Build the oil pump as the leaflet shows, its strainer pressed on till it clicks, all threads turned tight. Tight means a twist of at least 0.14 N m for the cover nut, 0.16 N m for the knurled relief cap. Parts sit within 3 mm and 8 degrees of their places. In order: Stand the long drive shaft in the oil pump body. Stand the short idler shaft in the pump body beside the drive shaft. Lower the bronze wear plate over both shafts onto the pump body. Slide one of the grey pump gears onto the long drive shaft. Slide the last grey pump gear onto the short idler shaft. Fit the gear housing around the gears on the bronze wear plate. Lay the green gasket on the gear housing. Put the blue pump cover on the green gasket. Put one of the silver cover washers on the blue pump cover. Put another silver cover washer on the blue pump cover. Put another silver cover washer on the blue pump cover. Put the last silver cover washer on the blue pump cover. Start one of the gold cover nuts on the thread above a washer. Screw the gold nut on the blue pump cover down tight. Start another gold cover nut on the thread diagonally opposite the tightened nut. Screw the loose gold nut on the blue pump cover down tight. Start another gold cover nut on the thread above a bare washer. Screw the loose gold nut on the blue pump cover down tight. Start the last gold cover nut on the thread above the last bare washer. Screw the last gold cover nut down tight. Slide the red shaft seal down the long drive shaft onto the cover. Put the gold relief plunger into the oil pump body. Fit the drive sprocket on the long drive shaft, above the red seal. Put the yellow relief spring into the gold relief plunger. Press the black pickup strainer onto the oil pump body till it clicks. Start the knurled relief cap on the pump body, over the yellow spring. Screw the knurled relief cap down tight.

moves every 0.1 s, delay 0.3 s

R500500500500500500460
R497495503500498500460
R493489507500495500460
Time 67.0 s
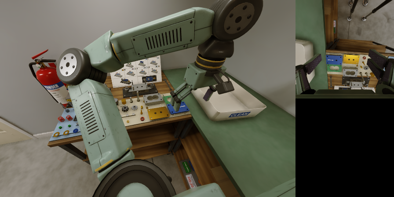C544 R537567312500600500404500472120e451536315

R484488517500488500460
R473494528500479500460
R465501537500473500460
R463506540500472500460
R462509540500471500460
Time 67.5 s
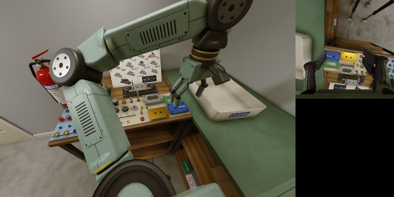C544 R532563317500600500409500459094e449535313

R462512540500471500460
R463514540501471501468
R463516540501471501500
R464517538501472501500
R464518538501472500500e491502491
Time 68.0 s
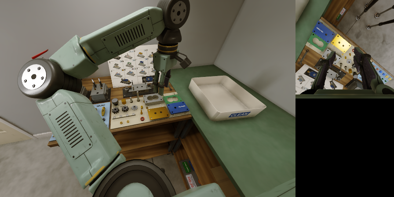C544 R511567338501600499442500419048e436538304

R465520538501473500500
R466521537501474501500
R467525536500474501500
R470528533501476500500
R478526524501483500500
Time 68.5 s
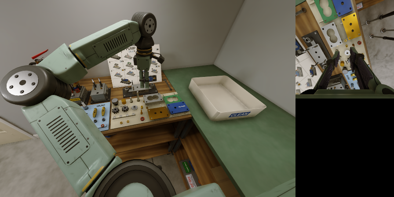C544 R492577359500600500490500400030e430541299

R489521513501491500500
R497513505501497501500
R500506501
R500502500
hold
